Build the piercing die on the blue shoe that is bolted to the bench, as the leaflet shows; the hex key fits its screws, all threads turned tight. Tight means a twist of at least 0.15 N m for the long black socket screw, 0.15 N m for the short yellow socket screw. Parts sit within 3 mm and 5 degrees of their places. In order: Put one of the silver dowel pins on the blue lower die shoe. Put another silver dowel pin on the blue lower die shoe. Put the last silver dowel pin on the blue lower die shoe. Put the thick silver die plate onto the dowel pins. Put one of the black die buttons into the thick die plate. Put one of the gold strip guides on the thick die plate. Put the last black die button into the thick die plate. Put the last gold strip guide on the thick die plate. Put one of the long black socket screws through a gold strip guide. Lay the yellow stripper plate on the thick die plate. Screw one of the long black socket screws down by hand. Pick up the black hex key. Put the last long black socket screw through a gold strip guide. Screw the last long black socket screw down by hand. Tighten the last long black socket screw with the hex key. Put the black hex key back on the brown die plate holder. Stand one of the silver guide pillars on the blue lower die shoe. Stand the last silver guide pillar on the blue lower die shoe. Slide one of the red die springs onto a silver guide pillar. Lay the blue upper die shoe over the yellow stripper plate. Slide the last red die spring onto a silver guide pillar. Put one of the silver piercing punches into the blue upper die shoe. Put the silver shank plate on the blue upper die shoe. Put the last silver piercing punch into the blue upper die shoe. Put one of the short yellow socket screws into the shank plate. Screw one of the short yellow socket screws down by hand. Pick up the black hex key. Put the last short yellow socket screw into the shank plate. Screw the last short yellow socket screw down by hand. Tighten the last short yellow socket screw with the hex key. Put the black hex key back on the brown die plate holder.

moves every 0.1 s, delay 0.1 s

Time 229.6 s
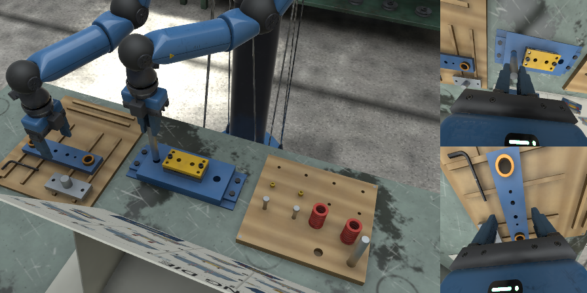C550 R397702420500600501535499594073e446638483 L463683416500600500594500465019e529627461

L500503500
L500504500
L500503501
L501503501
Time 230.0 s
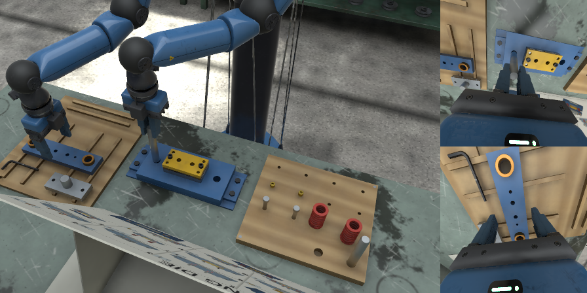C550 R397702420500600501535499594073e446638483 L463685416500600500594500465019e529627461

L501504500
L500504500
L500503500
L500503500
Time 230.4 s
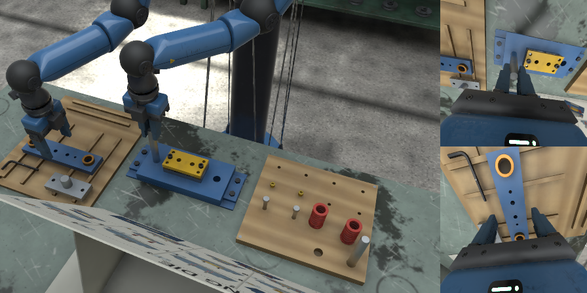C550 R397702420500600501535499594073e446638483 L463687416500600500594500465019e529627461

L500504500
L500504500
L500503501
L501503501
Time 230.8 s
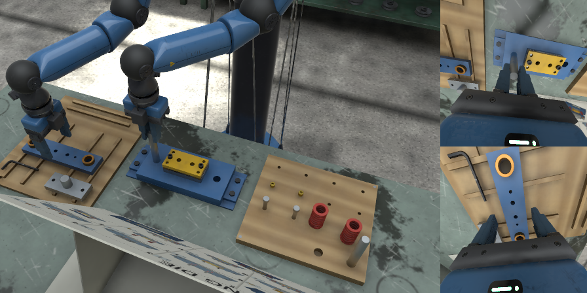C550 R397702420500600501535499594073e446638483 L463689416500600500594500465019e529627461

L501504501
L500504500
L500503500
hold
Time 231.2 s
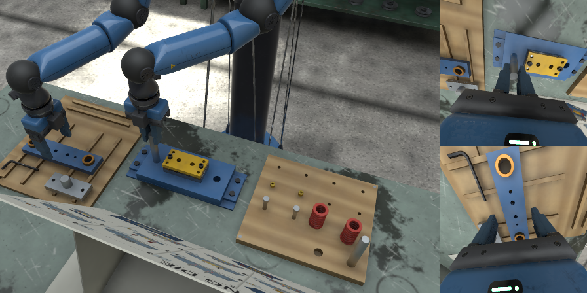C550 R397702420500600501535499594073e446638483 L463691416500600500594500465019e529627461

hold
hold
L500500500500500500511
L500498500
hold
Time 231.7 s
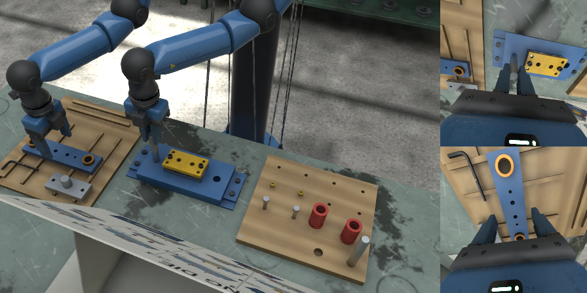C550 R397702420500600501535499594073e446638483 L463691416500600500594500465019e529627461

L500495500
L501486501
L502479500499500500507
L507479496
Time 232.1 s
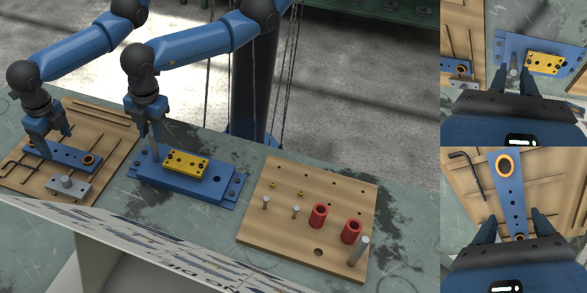C550 R397702420500600501535499594073e446638483 L463687416500600500594500465036e529627461

L514484492500500500500
L524492486
L533498480499500500500
L540500475
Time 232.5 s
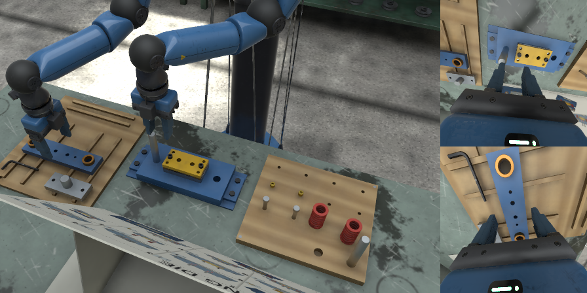C550 R397702420500600501535499594073e446638483 L471681411500600499594500465037e533629461

L544500473499500501500
L545500473
L545501473499500500500
L544501473
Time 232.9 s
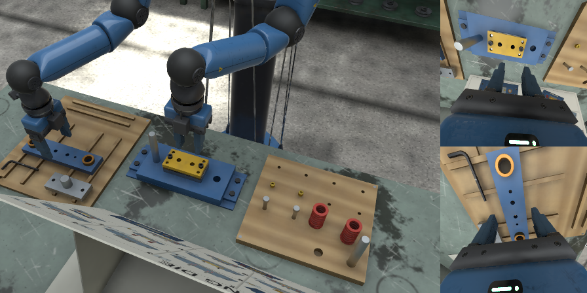C550 R397702420500600501535499594073e446638483 L490681400498600498594501465037e544635459

L544500473499500500500
L545500473
L545500472498500500500
L545500472
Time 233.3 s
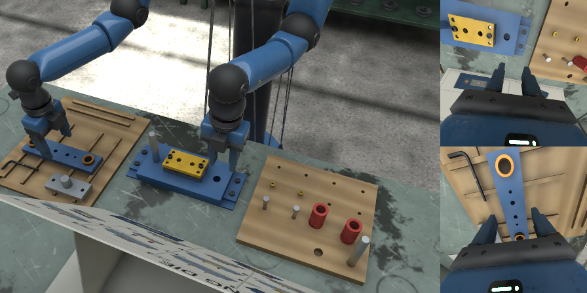C550 R397702420500600501535499594073e446638483 L510681387498600496594501465037e553637456

L544500473
L544500473499500500500
L544500473498500500500
L544500472
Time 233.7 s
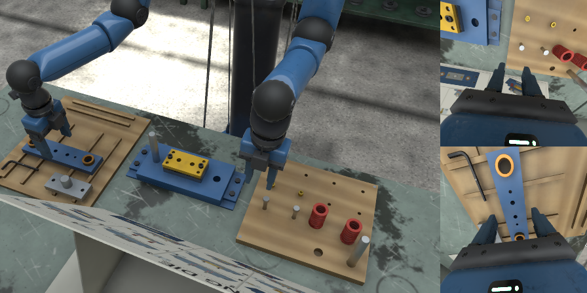C550 R397702420500600501535499594073e446638483 L531682375497600495594501465037e561637452

L544500472499500500500
L545499473
L545499473498500500500
L545500473
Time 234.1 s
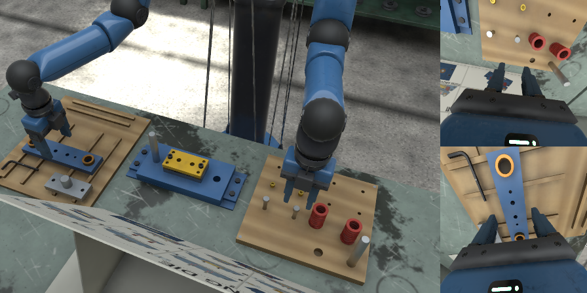C550 R397702420500600501535499594073e446638483 L551682363497600493594501465037e568635445

L545500473
L543500473499499500500
L541500475498500500500
L534499479
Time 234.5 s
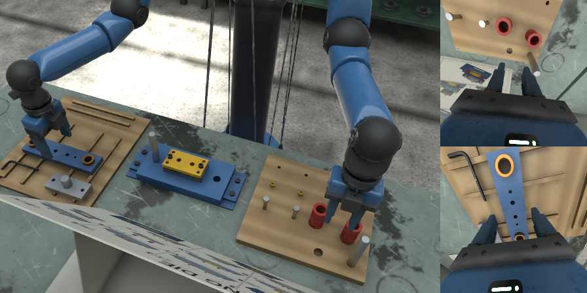C550 R397702420500600501535499594073e446638483 L570682351496600492594500465037e576629436

L526499484499500500500
L516499490
L509499495
L504499498
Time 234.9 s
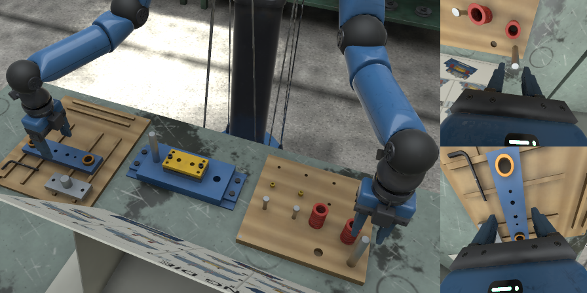C550 R397702420500600501535499594073e446638483 L580682345496599491594500465037e581623430

L502499499
hold
hold
hold
L499510501
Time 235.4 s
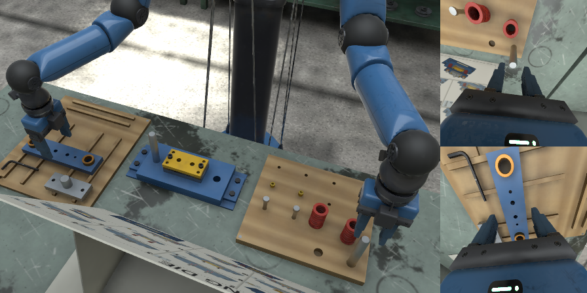C550 R397702420500600501535499594073e446638483 L581682344496599490594500465037e581623430

L499520501500499500500
L499521500
L500517499
L500510500
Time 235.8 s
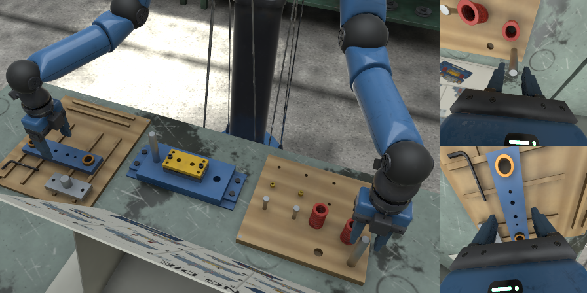C550 R397702420500600501535499594073e446638483 L581690344497599491594500466037e581622429

L500503501
hold
L500499501500500500463
L500500500
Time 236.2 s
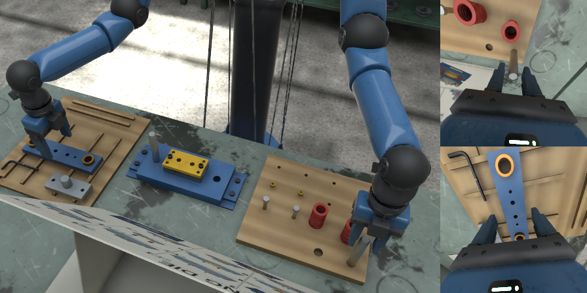C550 R397702420500600501535499594073e446638483 L581691344497599490594500466037e581622429

hold
hold
hold
hold
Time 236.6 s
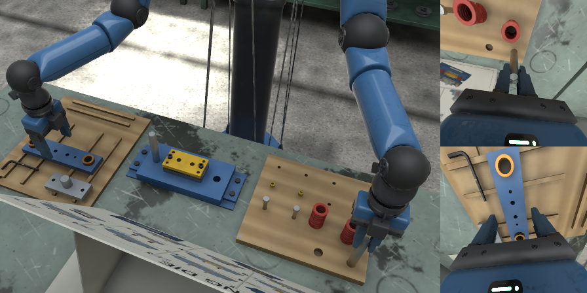C550 R397702420500600501535499594073e446638483 L581692344497599491594500466019e581622429

hold
hold
L500500500
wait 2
L500489501
L499478501
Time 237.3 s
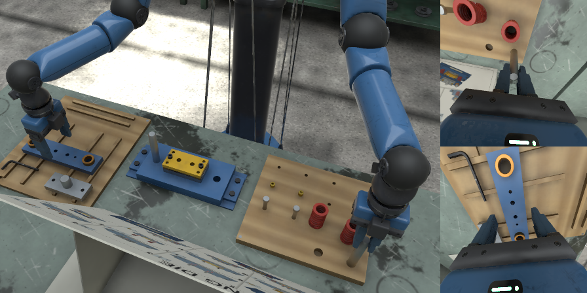C550 R397702420500600501535499594073e446638483 L581691344497600491594500466019e581621429

L496471503
L490468508
L480470515
R500500501 L471474522
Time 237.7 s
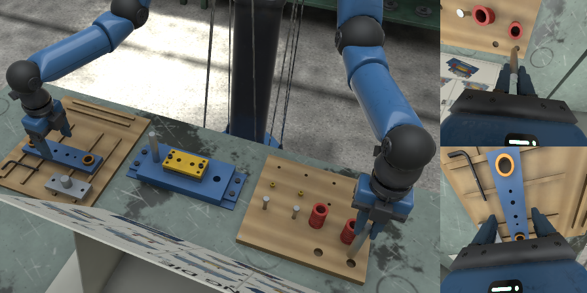C550 R397702420500600501535499594073e446638483 L578679347497599490594500466019e580624431

L465477526
L462480528
L460486530
L459492530
